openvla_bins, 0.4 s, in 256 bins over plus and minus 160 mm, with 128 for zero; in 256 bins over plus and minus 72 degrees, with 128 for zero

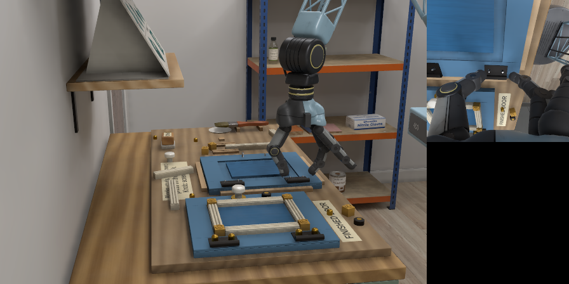R 212 63 1257, 2 95 30, 99 -5 10, 48, tips 0 -37 176, 30 124 157, 0 35 178, -30 122 159. Base. Camera 507, -1 -95 -30

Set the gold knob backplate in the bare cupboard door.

112 111 144 128 133 130 81 128 128 128 128 128 128 128 128 128 128 128 128 128 128 128
